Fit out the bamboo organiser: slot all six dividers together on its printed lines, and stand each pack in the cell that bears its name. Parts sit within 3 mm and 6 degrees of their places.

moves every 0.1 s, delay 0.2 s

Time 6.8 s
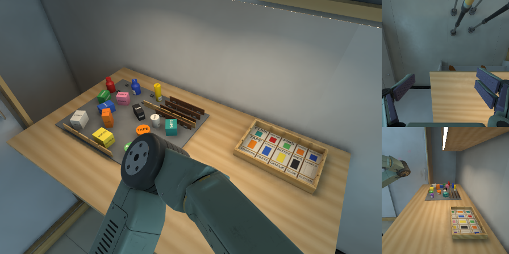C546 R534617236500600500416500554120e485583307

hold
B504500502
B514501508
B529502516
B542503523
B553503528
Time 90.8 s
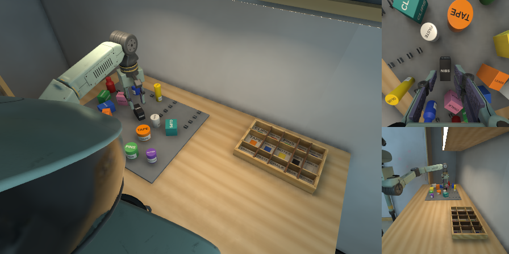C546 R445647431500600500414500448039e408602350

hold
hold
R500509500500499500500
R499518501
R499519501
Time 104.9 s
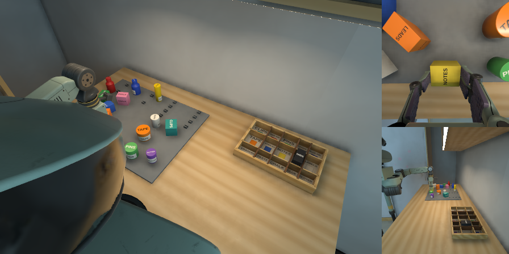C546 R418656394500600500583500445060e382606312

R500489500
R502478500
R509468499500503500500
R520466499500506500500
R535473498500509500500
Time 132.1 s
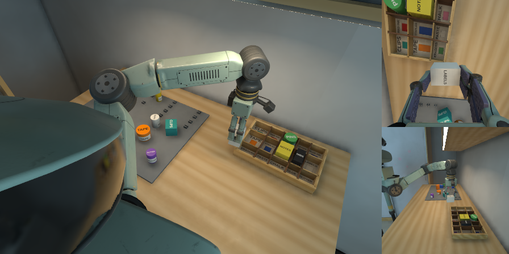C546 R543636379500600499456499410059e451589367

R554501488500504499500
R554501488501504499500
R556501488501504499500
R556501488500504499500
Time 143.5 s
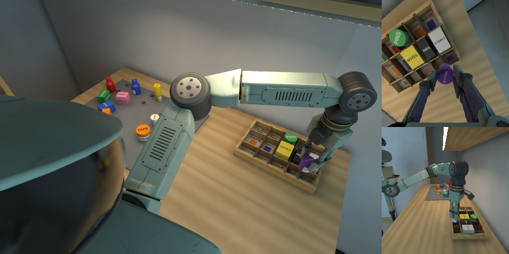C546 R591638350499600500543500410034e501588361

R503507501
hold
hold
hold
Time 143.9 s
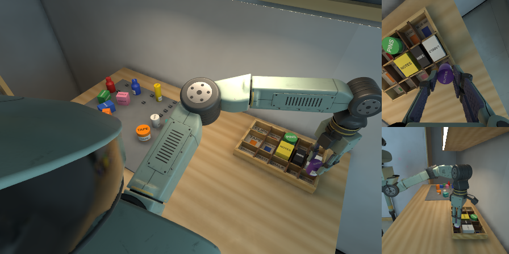C546 R596640350500600500543500410034e507590359

hold
R499507500
R499515500
R500519500
R500518500
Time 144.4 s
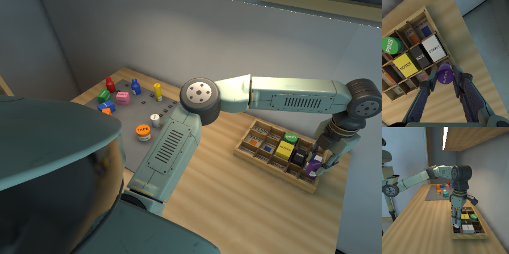C546 R596642350500600500543500410034e506590360

R500518500
R500517500
R500515500
R500512500
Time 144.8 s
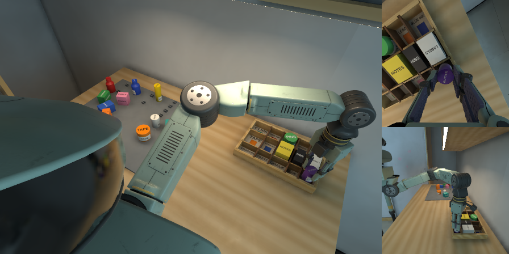C546 R596650350500600500543500410034e506594361

R500508500
R500505500
hold
hold
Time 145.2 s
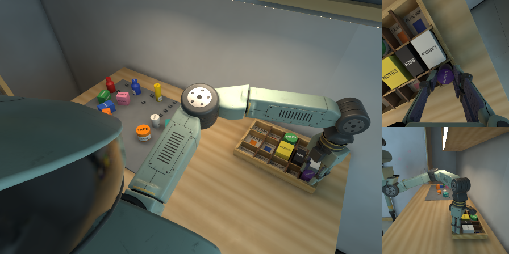C546 R596655350500600500543500410034e506596362

R499500500500501500510
R499500500500501500507
hold
hold
hold
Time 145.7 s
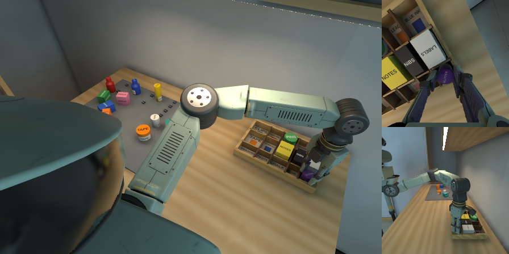C546 R596655350500600500543500410034e506596362

hold
hold
hold
hold
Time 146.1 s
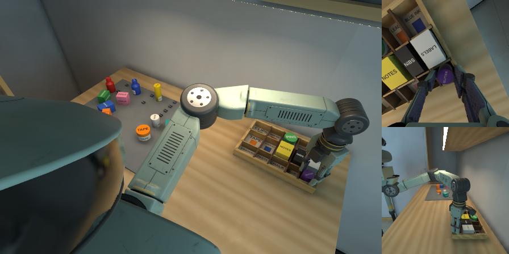C546 R596655350500600500543500409041e506596362

hold
R500493500
R500485500
R501474500
R501467500
R500467500
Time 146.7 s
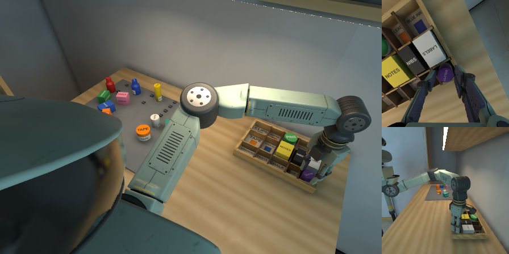C546 R595652350500600500543500410041e506595362

R500472500
R500481499
R500488500
hold
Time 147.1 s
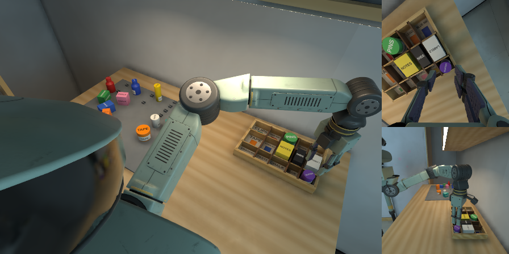C546 R596639350500600500543500410041e506589359

hold
hold
R500500500
hold
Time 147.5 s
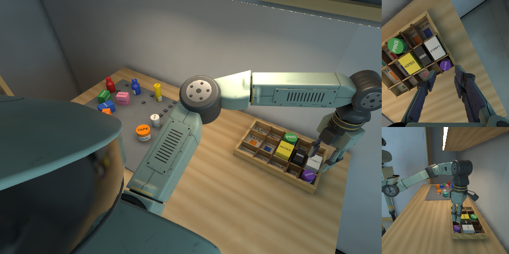C546 R596636350500600500542500409041e507588358

B507505500
B519513500
B532522501
B541529501
B546532501
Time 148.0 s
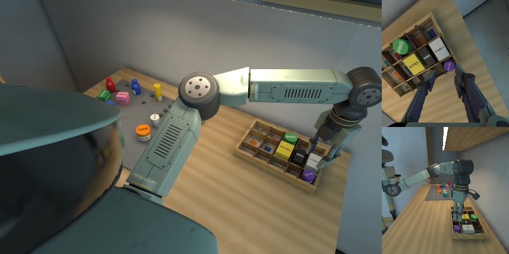C546 R594636355500600500542500409041e506588362

B544530501
B538526501
B526518501
B513509500
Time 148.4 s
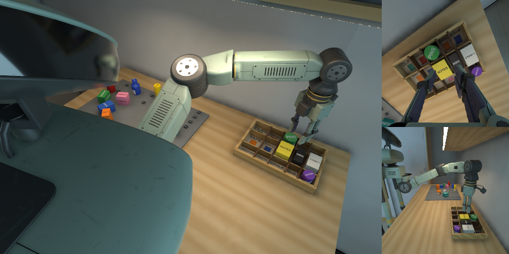C546 R588636379500600500543500410041e500588384

hold
hold
hold
hold
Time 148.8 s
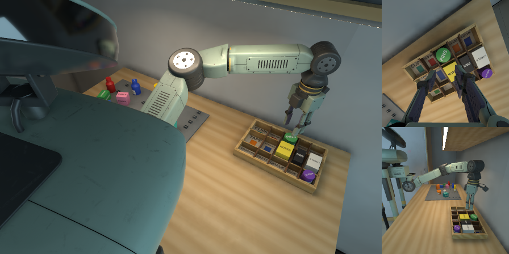C546 R587636385500600499543499410041e498588393

hold
hold
R498496500
R494493502500501500500
R483495505500504500500
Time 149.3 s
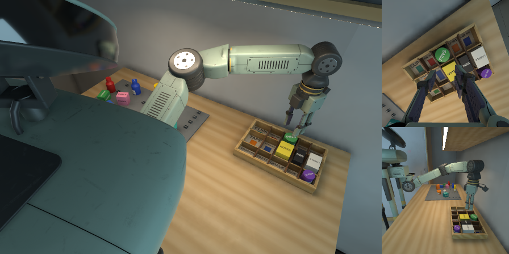C546 R587636384500600500543500410041e498588392

R471499508500506500530
R458501512500508500500
R450502513500510500500
R446502515500511501500
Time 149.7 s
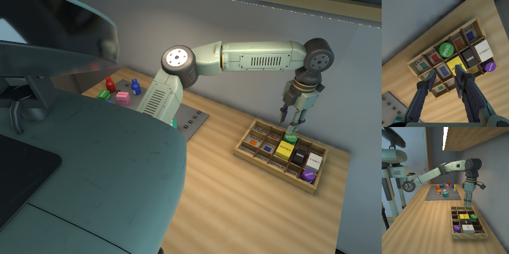C546 R580634386500600500538500408043e491587395

R445502515500511501500
R445502515499511501500
R446503515499511501500
R446503515499511501500
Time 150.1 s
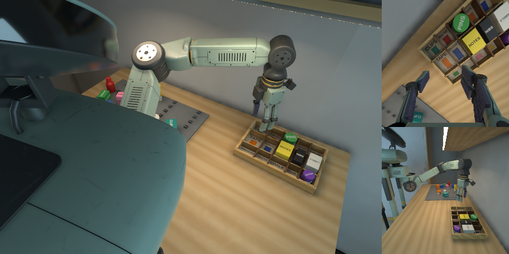C546 R558635393500600501524501403071e469587401

R446502514500511501500
R444502515500511501500
R446502515499511500500
R445503515499511500500
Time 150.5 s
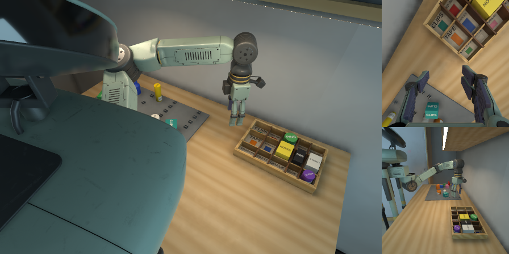C546 R535636400500600500508500400071e445590402

R444503515500511501500
R445502515500511501500e454502478
R446502515500511501500e455501475
R445502515500511501500e458505474
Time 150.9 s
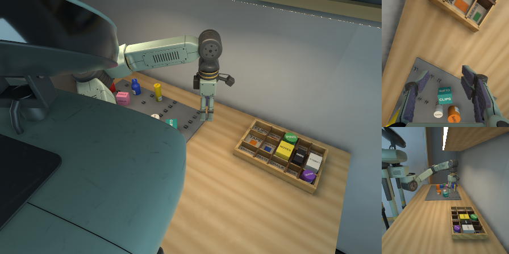C546 R512637407501600500492500400071e423596398

R445502515500511501500e460501470
R446502515500511501500e464501470
R446502515500511501500e467499468
R445503515499511501500e470498467
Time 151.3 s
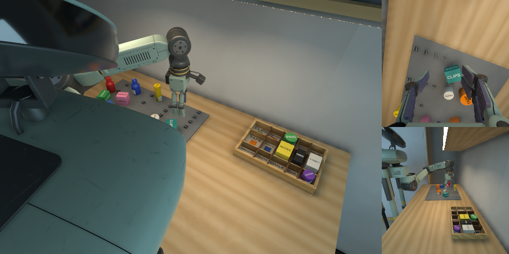C546 R489638414501600500475500403071e404597387

R445502515499510501500e474500469
R446502515500510500500e477497468
R445502515500511500500e480500471
R446502514501511501500e483504475
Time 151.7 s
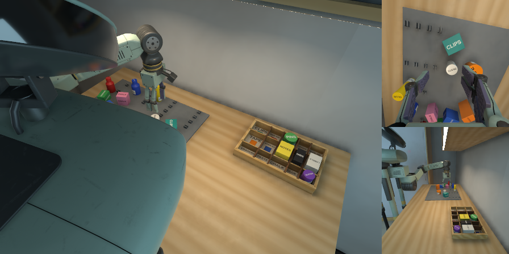C546 R466639421500600500460500408071e391597374

R447502515501511501500e487497475
R446502515500511501500e489496477
R445502515500511501500e490504483
R446503515500511500500e491510488
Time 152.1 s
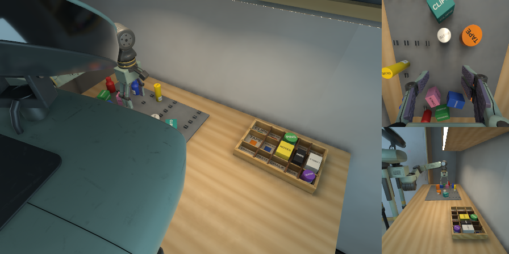C546 R443640428500600500446500416071e383597362

R448503514500511500500e494502488
R456504512501509501500e498493490
R464505510501507501500e499495494
R478508506500504501500
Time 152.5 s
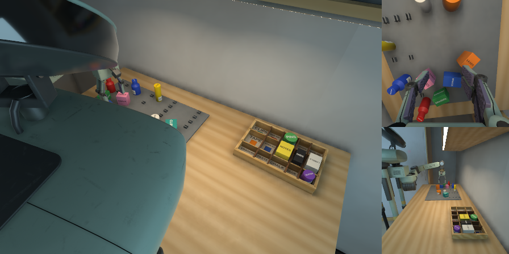C546 R420641434501600499433500426071e379599356

R490510503500502501500
R498507502
hold
hold
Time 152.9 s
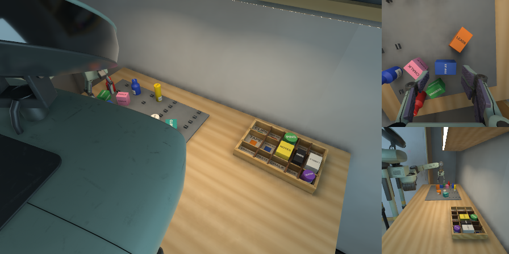C546 R409644437500600499428500431071e378599354

hold
hold
R500507500
R499514500
R499521500
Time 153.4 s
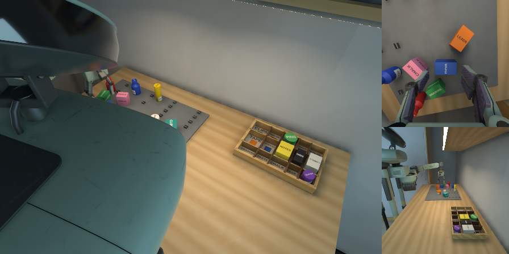C546 R409645438500600500428500431071e378599354

R500523500
R500518500
R500512499
R500504500
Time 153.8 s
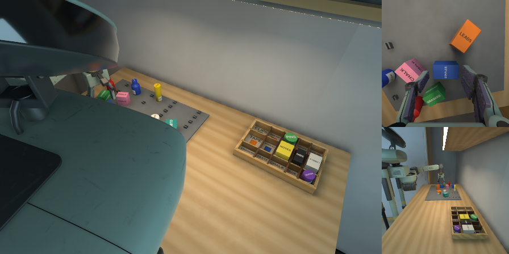C546 R409652438500600500428499431071e377603354

R500501500
hold
R500500500500500499480
hold
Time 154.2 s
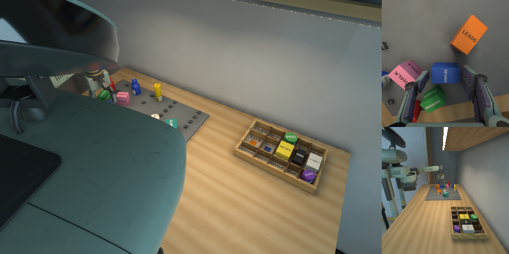C546 R409656438500600500428500431071e377605354

hold
hold
hold
hold
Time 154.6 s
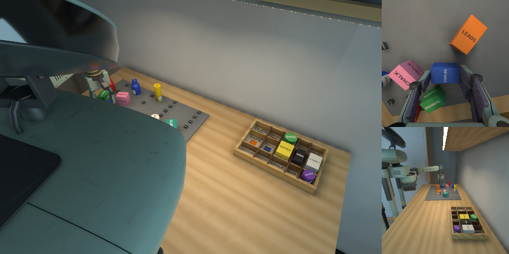C546 R409655438501600500428500431061e377605354

hold
hold
hold
hold
